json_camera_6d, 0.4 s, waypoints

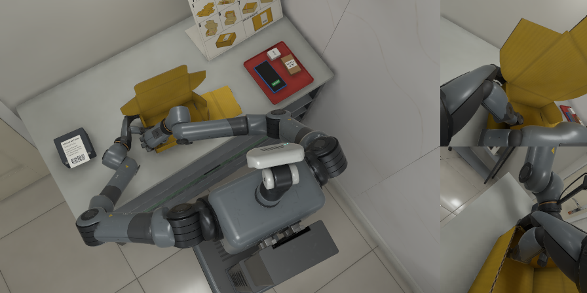R -255 -8 1617, -14 19 97, -88 42 -20, 25, tips 16 26 123, 25 67 124, 6 68 124, -14 68 121. L -288 -110 1605, 81 -36 47, 56 72 -41, 76, tips 9 -2 123, 28 -94 125, 6 -94 125, -17 -96 121. Base. Camera 1572, 4 -33 -94
{"right": {"position": [-0.255, -0.008, 1.617], "rotation": [0.447, 0.888, -0.107, -0.884, 0.420, -0.204], "gripper": 0.025, "thumb": [0.016, 0.026, 0.123], "index": [0.025, 0.067, 0.124], "middle": [0.006, 0.068, 0.124], "ring": [-0.014, 0.068, 0.121]}, "left": {"position": [-0.288, -0.110, 1.605], "rotation": [0.192, -0.591, -0.784, 0.558, 0.723, -0.409], "gripper": 0.076, "thumb": [0.009, -0.002, 0.123], "index": [0.028, -0.094, 0.125], "middle": [0.006, -0.094, 0.125], "ring": [-0.017, -0.096, 0.121]}, "base": [0.000, 0.000, 0.000]}

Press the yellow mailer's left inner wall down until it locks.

{"right": {"position": [-0.255, -0.007, 1.616], "rotation": [0.447, 0.888, -0.108, -0.884, 0.420, -0.204], "gripper": 0.025, "thumb": [0.017, 0.026, 0.124], "index": [0.026, 0.067, 0.124], "middle": [0.006, 0.067, 0.124], "ring": [-0.014, 0.067, 0.121]}, "left": {"position": [-0.289, -0.109, 1.606], "rotation": [0.202, -0.581, -0.788, 0.555, 0.731, -0.397], "gripper": 0.076, "thumb": [0.013, -0.002, 0.123], "index": [0.028, -0.094, 0.125], "middle": [0.006, -0.095, 0.125], "ring": [-0.017, -0.093, 0.122]}, "base": [0.000, 0.000, 0.000]}
